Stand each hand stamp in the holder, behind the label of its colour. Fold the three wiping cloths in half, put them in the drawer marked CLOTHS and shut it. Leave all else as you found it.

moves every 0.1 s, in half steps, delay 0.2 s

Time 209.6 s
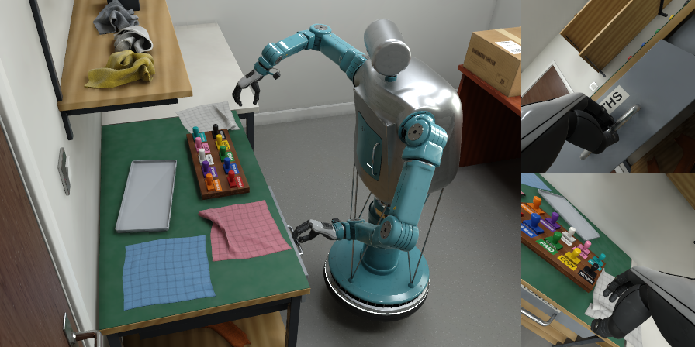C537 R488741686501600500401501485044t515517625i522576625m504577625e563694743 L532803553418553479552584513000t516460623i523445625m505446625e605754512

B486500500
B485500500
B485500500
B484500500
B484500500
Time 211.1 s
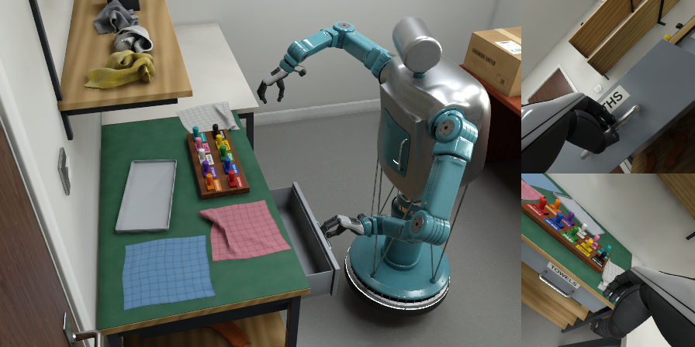C537 R513741693500600500401501485044t515517625i522576625m504577625e588694749 L557803559418553479552585513000t517460623i526445625m505445625e630754518

B484500500
B484500500
B484500500
B485500500
B485500500
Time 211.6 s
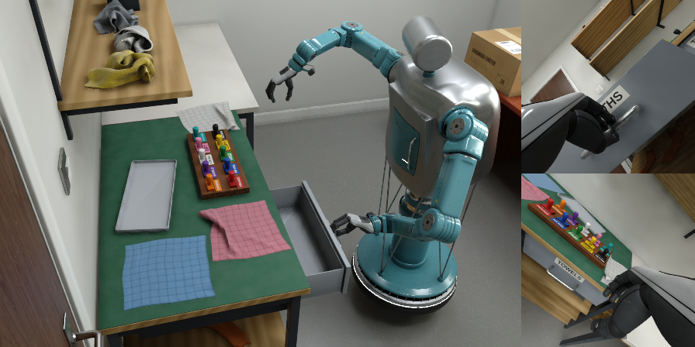C537 R522741695501600500401501485044t515517625i522576625m504577625e597694752 L566803561418553479552585513000t517460623i526445625m505445625e639754521

B486500500
B487500500
B487500500
B487500500
B488500500
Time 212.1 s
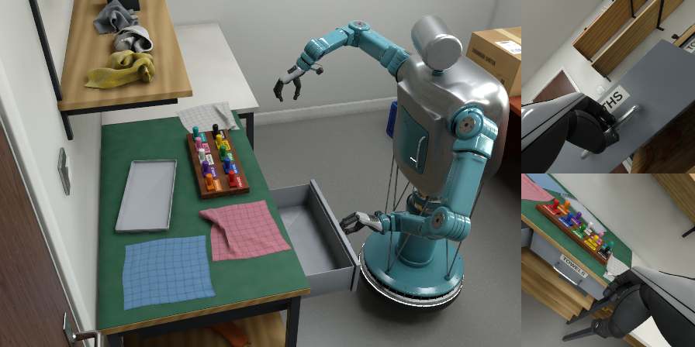C537 R530741697500600500401501485044t515517625i522576625m504577625e605694754 L574803563418553479552585513000t517460623i526445625m505445625e646754522

B489500500
B490500500
B491500500
B492500500
B493500500
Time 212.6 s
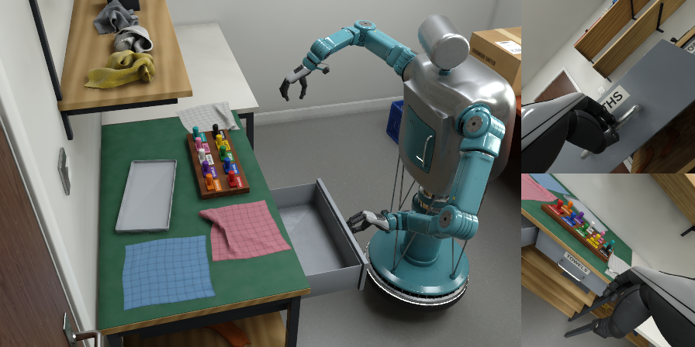C537 R536741698500600500401501485044t515517625i522576625m504577625e611694755 L580803565418553479552585513000t517460623i526445625m505445625e653754524

B494500500
B494500500
B495500500
B496500500
B497500500
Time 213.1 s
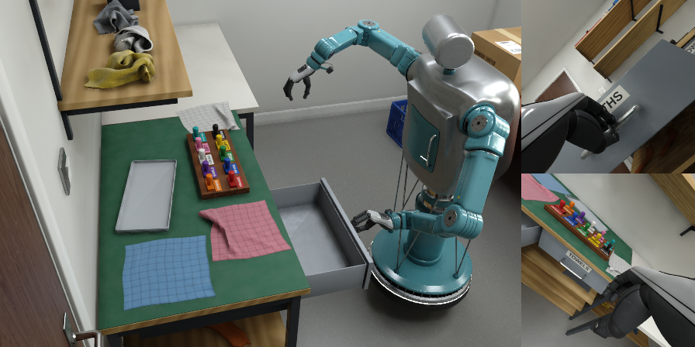C537 R540741699501600500401501485044t515517625i522576625m504577625e615694756 L584803566418553479552585513000t517460623i526445625m505445625e656754525

hold
hold
hold
L502498500500500500500
hold
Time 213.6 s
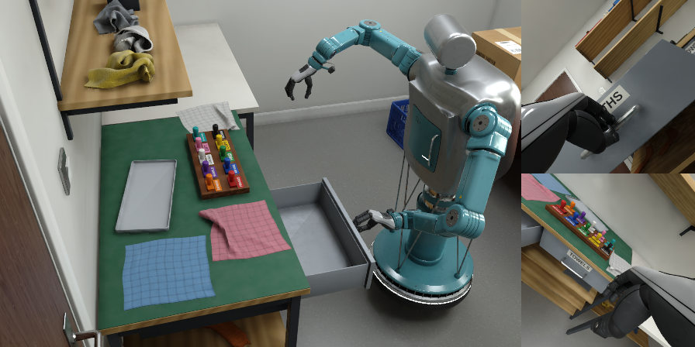C537 R541741700500600500401501485044t515517625i522576625m504577625e616694756 L585803566418553479552585513000t517460623i526445625m505446625e658754525

hold
hold
L500500500
hold
Lt502473487i494518491m499508496
hold
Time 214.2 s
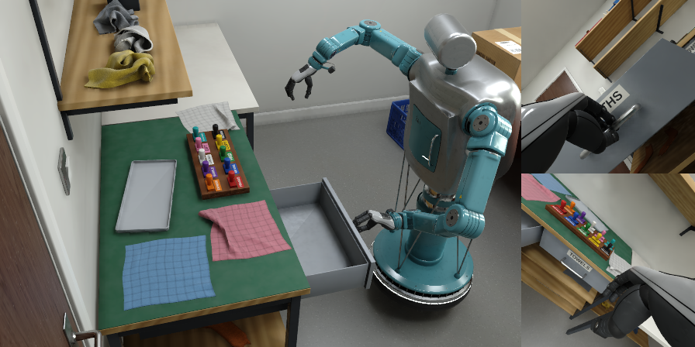C537 R541741700500600500401500485044t515517625i522576625m504577625e616694756 L585804566418554479552584514000t517458623i526446625m505447624e658754526

Lt502479490i496515493m500506497
Lt502493497i503507498m501502499
Lt502502500i506500500m501499500
Lt501502500i504499500m500498500
Lt500502500i502498500m500498500
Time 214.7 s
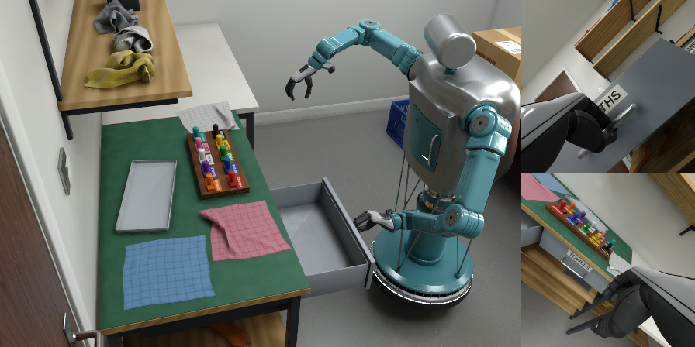C537 R541741700500600500401500485044t515517625i522576625m504577625e616694756 L584804566418554479552584513000t515457622i521446625m505448624e657755526

Lt500502500i501498500m501497500
Lt500505500i501495500m501494500
Lt499514501i499488500m500486500
Lt499520501i499484500m499481500
Lt499515501m499486501
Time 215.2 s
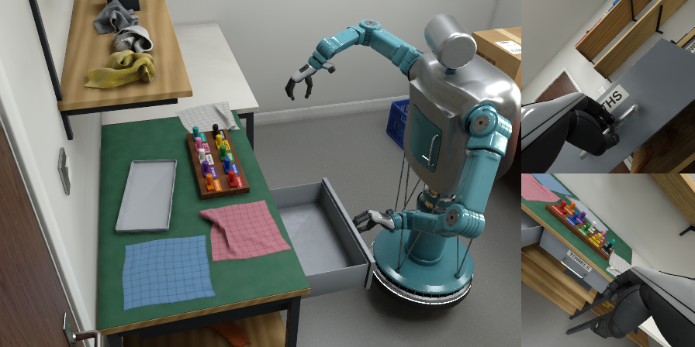C537 R541741700500600500401500485044t515517625i522576625m504577625e616694756 L585803566418553479552585513004t516462623i525443625m505444624e658754525

Li497493501
hold
hold
hold
hold
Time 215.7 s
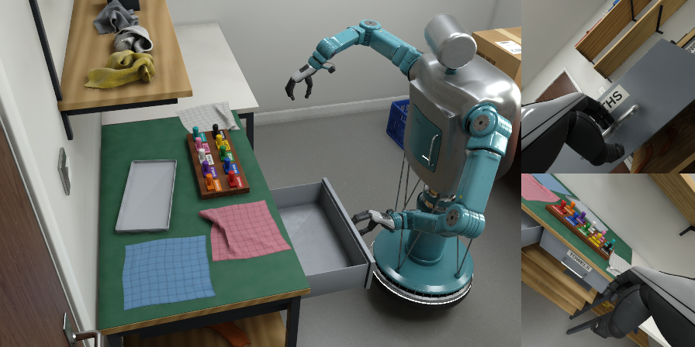C537 R541741700500600500401500485044t515517625i522576625m504577625e616694756 L585803566418553479552585513040t515480624i522426626m505426625e658754525

hold
Rt500499500i499501500m500501500 L502498500
L504496502
L508496503
Ri500501500 L512492503
L518488505
L527482506
